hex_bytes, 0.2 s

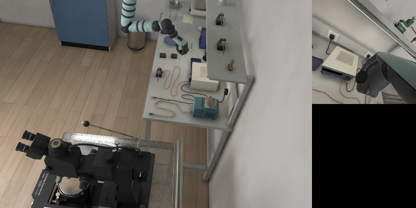R 266 1246 1636, 8 100 -3, 92 -9 -39, 32, tips 15 23 124, 23 70 126, 5 70 126, -12 64 122, -32 64 110. Base. Camera 1548, 5 75 66, 100 -6 0

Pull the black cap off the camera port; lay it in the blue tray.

800800800800800800D188008008008008008008008008008008008008008008005C495B8B8
